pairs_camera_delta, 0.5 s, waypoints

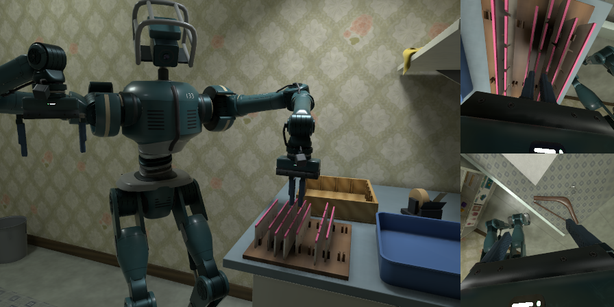R -416 -10 758, -2 98 18, -86 8 -51, 110. L 182 131 881, -2 98 19, -92 -9 37, 12. Base. Camera 1180, 2 -98 -18

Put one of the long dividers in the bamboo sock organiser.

R: position x=+0 y=+0 z=+0 | L: position x=-1 y=+51 z=+5 rotation rx=-0.5 ry=-0.1 rz=+0.2 | base forward=+0 left=+0 turn_left=+0.0
